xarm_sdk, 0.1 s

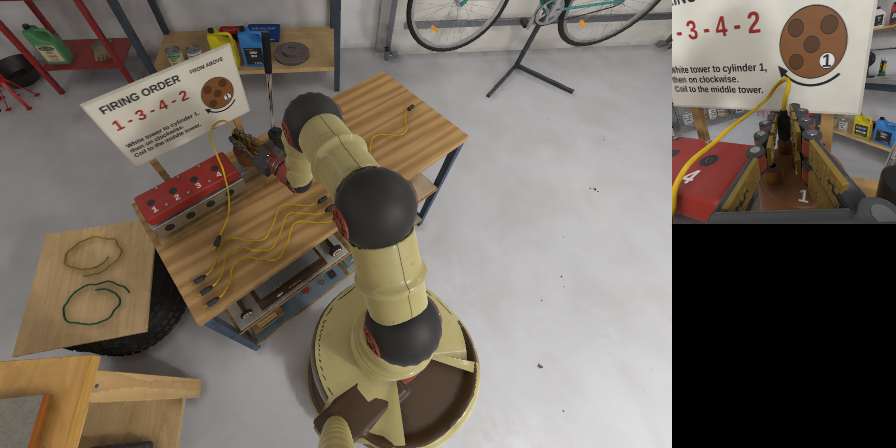R 822 -51 180, 97 25 2, 25 -97 1, 15. Base. Camera 28 150 960, 37 -30 -88, -62 -79 0
arm.set_servo_cartesian([821.9, -50.8, 180.0, 24.2, -88.8, 170.2])
arm.set_gripper_position(98)
base.move(0.0, 0.0, 0.0)

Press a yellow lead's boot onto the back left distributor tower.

arm.set_servo_cartesian([818.3, -50.9, 165.0, 89.7, -89.6, 104.5])
arm.set_gripper_position(0)
base.move(-0.1, 0.1, 0.0)
